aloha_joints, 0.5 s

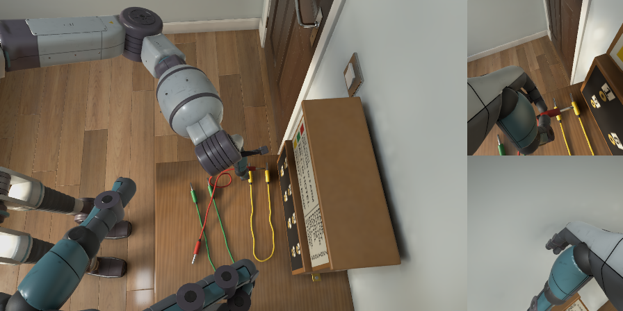R joints 97 54 -35 129 -125 81 -63, 601 -157 760, 58 74 -34, 81 -56 17, 119, tips 21 -14 152, 30 130 154, 6 130 155. L joints 71 35 -67 104 49 -111 165, 687 132 117, 30 -29 -91, 17 -92 35, 0, tips 26 -42 133, 28 -69 136, 8 -56 79. Torso joints 546. Base. Camera 649 -205 1078, 1 37 -93, 100 3 2
[1.241, 0.603, -1.171, 1.807, 0.859, -1.944, 2.873, 0.00, 0.026, -0.042, 0.133, 0.028, -0.069, 0.136, 0.008, -0.056, 0.079, 1.686, 0.948, -0.611, 2.244, -2.190, 1.422, -1.099, 1.00, 0.021, -0.014, 0.152, 0.030, 0.130, 0.154, 0.006, 0.130, 0.155, 0.546, 0.000, 0.000, 0.000]

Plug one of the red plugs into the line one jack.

[1.247, 0.602, -1.202, 1.784, 0.712, -1.845, 2.887, 0.00, 0.027, -0.050, 0.130, 0.029, -0.061, 0.132, 0.009, -0.056, 0.079, 1.686, 0.948, -0.610, 2.244, -2.189, 1.422, -1.099, 1.00, 0.021, -0.014, 0.152, 0.030, 0.130, 0.154, 0.006, 0.130, 0.155, 0.545, 0.000, 0.000, 0.000]
